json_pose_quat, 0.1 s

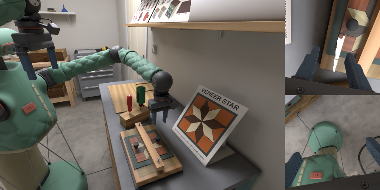R 430 -205 410, 0 0 -100, 0 -100 0, 110. L 856 -119 130, 0 0 -100, -93 -37 0, 44. Camera 783 -667 553, -2 89 -45, 100 2 0
{"right": {"position": [0.430, -0.205, 0.410], "rotation": [0.000, 1.000, 0.000, -0.002], "gripper": 0.110}, "left": {"position": [0.856, -0.119, 0.130], "rotation": [0.000, 0.826, -0.563, 0.001], "gripper": 0.044}}

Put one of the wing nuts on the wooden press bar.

{"right": {"position": [0.429, -0.205, 0.410], "rotation": [0.000, 1.000, 0.000, -0.001]}, "left": {"position": [0.883, -0.072, 0.132], "rotation": [-0.002, 0.826, -0.563, 0.001], "gripper": 0.045}}
